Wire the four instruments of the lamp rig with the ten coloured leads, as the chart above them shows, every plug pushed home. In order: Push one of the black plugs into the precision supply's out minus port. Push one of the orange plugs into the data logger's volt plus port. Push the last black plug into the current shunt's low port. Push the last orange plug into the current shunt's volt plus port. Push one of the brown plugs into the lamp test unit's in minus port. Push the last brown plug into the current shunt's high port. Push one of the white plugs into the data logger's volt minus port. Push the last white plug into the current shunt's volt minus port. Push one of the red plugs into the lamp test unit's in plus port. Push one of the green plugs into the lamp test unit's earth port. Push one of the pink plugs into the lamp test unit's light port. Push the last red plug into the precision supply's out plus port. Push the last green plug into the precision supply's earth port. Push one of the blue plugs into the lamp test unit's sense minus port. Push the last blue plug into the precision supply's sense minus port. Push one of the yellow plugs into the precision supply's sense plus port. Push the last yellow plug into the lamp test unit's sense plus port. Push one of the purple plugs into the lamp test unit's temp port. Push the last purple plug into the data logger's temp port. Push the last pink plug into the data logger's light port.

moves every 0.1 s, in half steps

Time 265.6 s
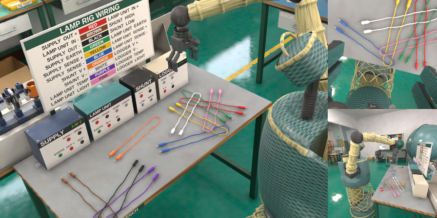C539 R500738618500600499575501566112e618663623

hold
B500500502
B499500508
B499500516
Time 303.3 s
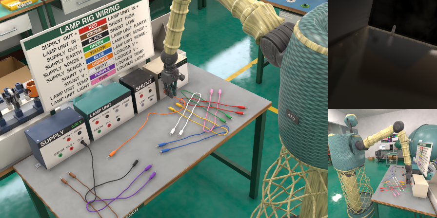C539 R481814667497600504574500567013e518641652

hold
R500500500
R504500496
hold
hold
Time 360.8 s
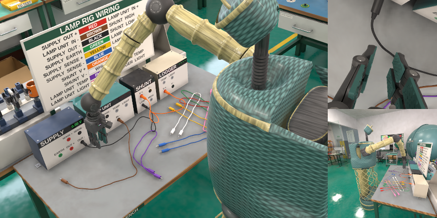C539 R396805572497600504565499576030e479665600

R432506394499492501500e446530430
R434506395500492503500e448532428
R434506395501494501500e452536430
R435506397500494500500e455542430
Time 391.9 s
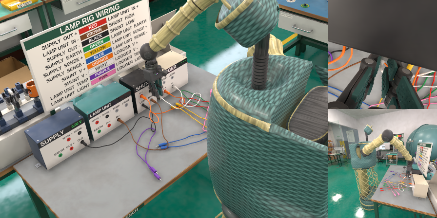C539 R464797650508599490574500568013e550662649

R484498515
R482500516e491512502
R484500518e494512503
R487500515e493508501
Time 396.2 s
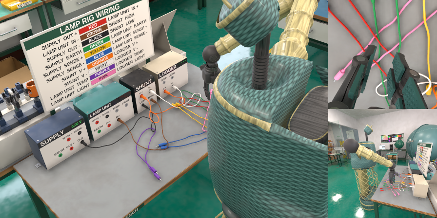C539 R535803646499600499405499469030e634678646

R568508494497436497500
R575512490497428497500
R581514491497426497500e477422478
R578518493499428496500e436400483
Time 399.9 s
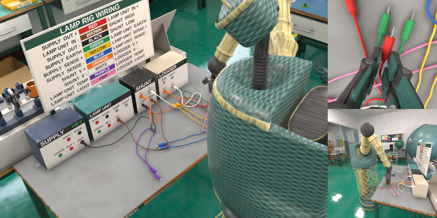C539 R538812633503600496417501445013e599651647

R403488459501566501500e446518515
R404490461499568501500e439514513
R408490462500568503500e436510510
R410490464500568503500
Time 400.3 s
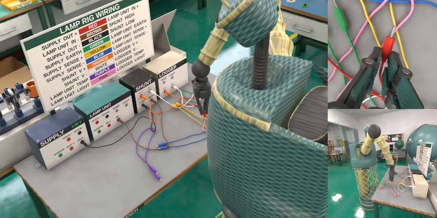C539 R518809624501600495400501492013e585654650

R411490462500570503500
R412490464500570503500e427502497
R412492464500570503500e427502494
R414492465499570501500e424500491
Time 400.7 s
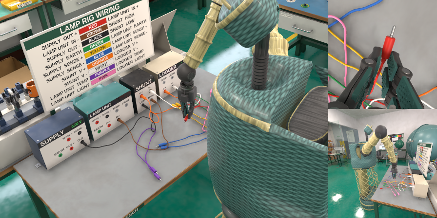C539 R499807617498600495410500543013e568654649

R414490465499570501500e423496487
R415490464500572503500e421494483
R415492464501572501500e417494478
R417494465501570501500e418496475
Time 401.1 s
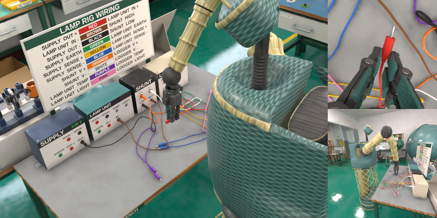C539 R481806609496600497444500583013e550653645

R415494467500570503500
R415494467500570503500
R414496465499570501500
R412498464500570500500e415502461
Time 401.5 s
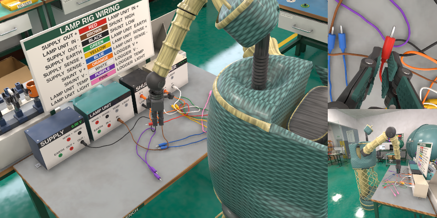C539 R462805602495600499494500600013e531652638

R411498465501570501500
R409500467500570503500
R407502466500568503500e419506450
R405504468501568501500e420512449
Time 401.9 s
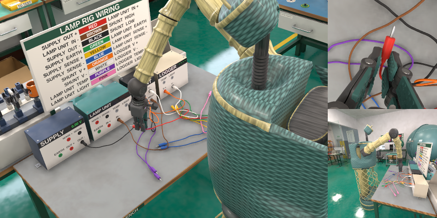C539 R443805595495600503544500590013e513652627

R406512478501566501500
R410518488500560503500
R422522501500538503500
R436524513500516503500e466542493
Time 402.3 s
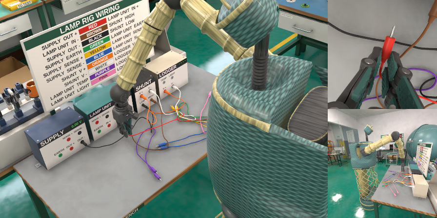C539 R425809593497600504573500569013e498658618

R455522517
R475516515
R490508507500500500500
hold
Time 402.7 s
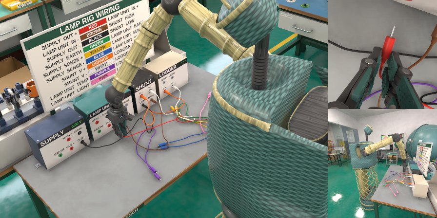C539 R420812595496600504573500568013e496664619

hold
hold
hold
hold
R485500514
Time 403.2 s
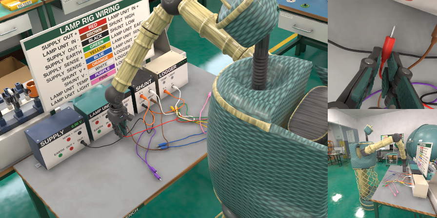C539 R420812596496600504573500568013e495664619

R473500527501502501500
R473500527
R481500520e502518511
R484498515e504514510
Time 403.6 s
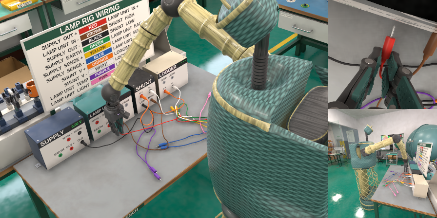C539 R415812601496600504574500567013e496667621

R485500514
R484500515
R484500518
R484500518
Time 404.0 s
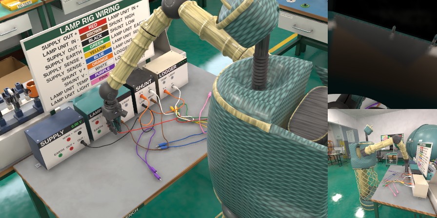C539 R412812604496600504574500567013e496670622

R485500516
hold
R493500507
R494498505
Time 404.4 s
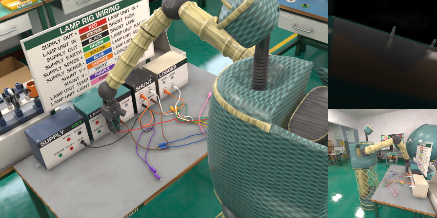C539 R411812605497600504574500568013e496671622

R496498504
hold
hold
R499498501
R501498499
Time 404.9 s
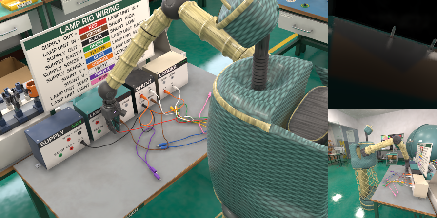C539 R411812605496600504574500568013e496670622

hold
hold
R501498499500500500511
hold
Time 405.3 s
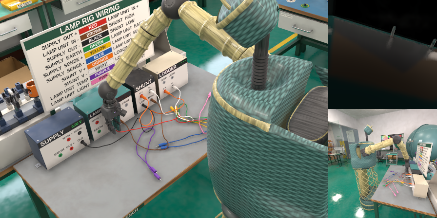C539 R411812605496600504574500568024e496670622

hold
hold
hold
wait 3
R501502499
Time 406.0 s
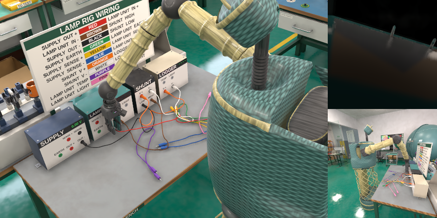C539 R411812604496600504574500568024e496669622

hold
hold
hold
R507478499
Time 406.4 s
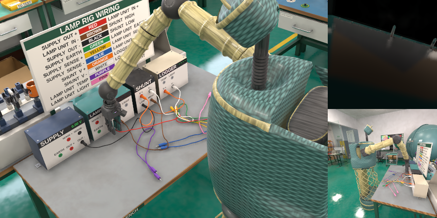C539 R412812604496600504574500568024e495670622

R516456499500496500500e525468510
R531448501500478500500e543466523
R546452506500456500540e559470535
R560464510499438499540e569480545
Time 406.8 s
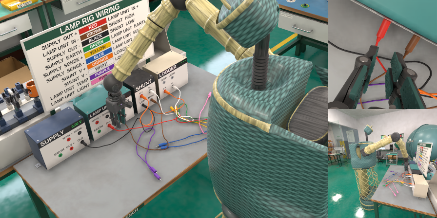C539 R420802605495600503557500582029e504663626

R569472513499428499540e577488551
R577482513500426497534e581494553
R580486513500424497500e581500550
R577490513500424497500e579504547
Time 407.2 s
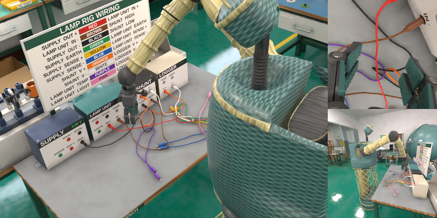C539 R436798608495600501503500600072e521661637

R576494514500424497500e577508543
R573494514500424497500e576506539
R573494514500424497500e576508536
R572494513500424497500e572508531
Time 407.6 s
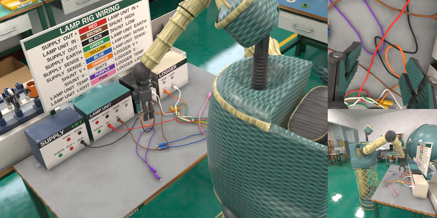C539 R452797611496600498448499586072e538662645

R572496513500424497500e571510527
R570496514500424497500e571508524
R570498514500424497500e570510523
R570498514501424499500e569508518
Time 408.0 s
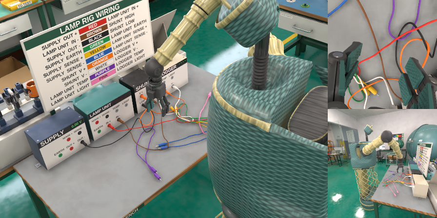C539 R468796614498600497410500544072e554664651

R570498514501424499500e569510516
R570496514501424499500e573508514
R570498514501424499500e573508512
R570498514501424499500e573510509
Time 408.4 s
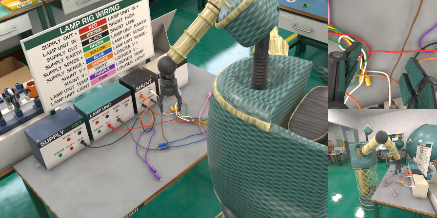C539 R483796618499600498401499488072e570666654

R572498516501422499500e576510506
R572498516501424499500e580510505
R573500514501424499500e585516504
R576500514501424499500e589518499
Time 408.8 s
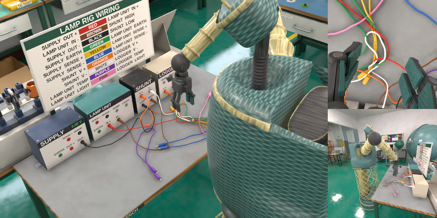C539 R499796621500600499423499436072e589669655

R577500516501424499500e598518497
R583500516501426499500e607526492
R586498516501428499500e615534486
R580498516501440499500e617542482
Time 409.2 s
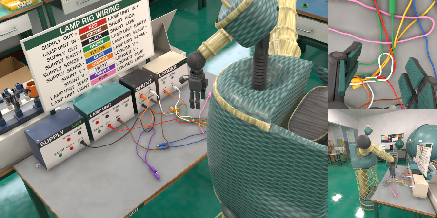C539 R516795625500600500468500405072e613675654

R570496514500452500500
R560496512501462499500
R548496510501478499500
R535496509e563554480
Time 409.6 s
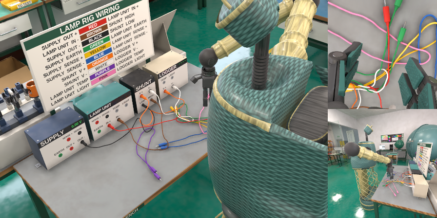C539 R528795627499600500491500400072e635688648

R528496504500500497500e556562481
R524498502500500497500e529512487
R525498504e495428491
R528494507e482392489
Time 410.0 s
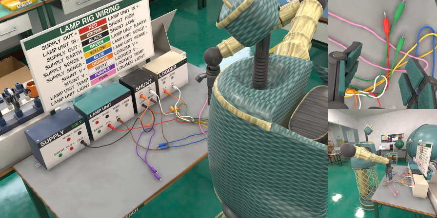C539 R534795629499600500491500400072e642689645

R528492504e494414484
R518492502
R507496502500502500500
R503502503
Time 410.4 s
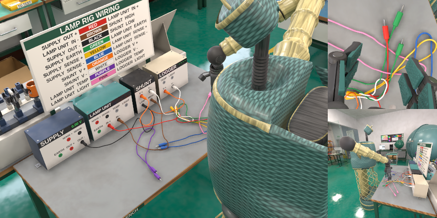C539 R537794629500600500490500400072e641677643

hold
R499498499501500499460
R498506486501500499460e484492506
R500522473500500500460e468482510
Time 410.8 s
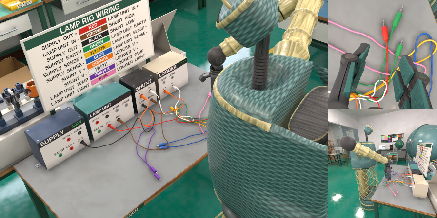C539 R537795628500600500490500400038e640676643

R500534467499500499500e468500516
R500540465499498496500e474530522
R503544465499498496500e476542522
R501544466499498496500e468530521
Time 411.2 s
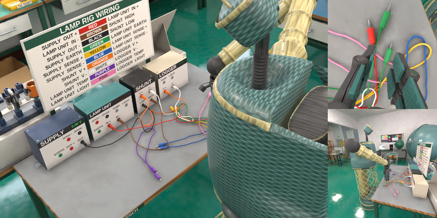C539 R538804620503600499491500400030e634680647

R498540469500498497500e444496522
R500536476500500497500e434478520
R499528487e458488514
R500518494e484504506
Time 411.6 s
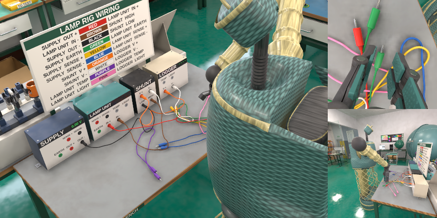C539 R538812616505600500491500400030e622679652

Re499506501
hold
hold
hold
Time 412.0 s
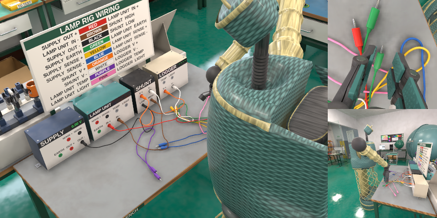C539 R538812616505600500491500400030e622679652

hold
R514500503501498507490e527494488
R527504505501496513500e546480479
R523512501501496513500
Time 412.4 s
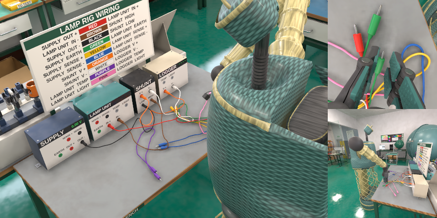C539 R541813617499600500493500400020e627678650

R509524498501498504500
R499532499
R499532501
R500524500e498524507
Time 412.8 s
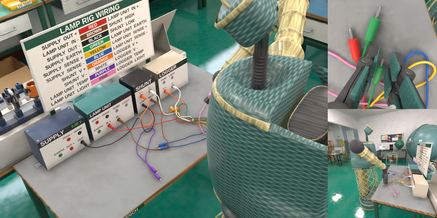C539 R542819617498600500494500400020e627682651

R499514499e501520504
R483506499e486512508
R463502501e463502515
R453500502e445498518
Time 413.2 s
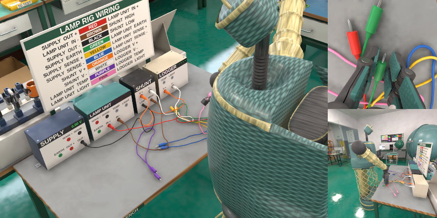C539 R537821618498600500493500400020e623685653

R453498502
R457500501
R465500500
R477500499
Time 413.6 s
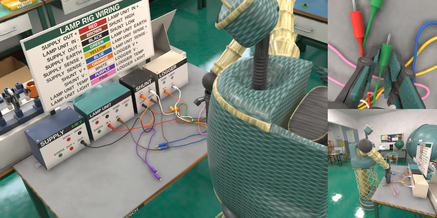C539 R529821618498600501493501400020e611682656

hold
hold
hold
hold
